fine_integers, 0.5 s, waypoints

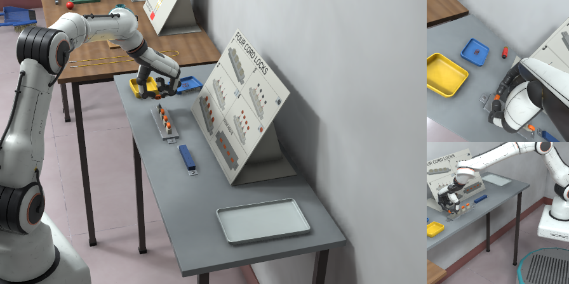R 659 355 46, -8 2 -100, 96 -25 -8, 4, tips 25 47 155, 25 84 157, 9 62 97, -14 59 86, -31 57 79. Base. Camera -268 -1226 1077, 49 68 -55, 82 -58 1
65919,35539,4615,-24371,-18780,867,422,2456,4750,15457,2530,8406,15671,882,6198,9681,-1398,5850,8600,-3055,5684,7853,0,0,0

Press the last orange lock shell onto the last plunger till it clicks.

65843,34871,5010,-17938,-25349,776,137,2429,4944,15362,2515,8283,15589,876,6201,9672,-1416,5841,8642,-2975,5681,7896,-2,-1,0
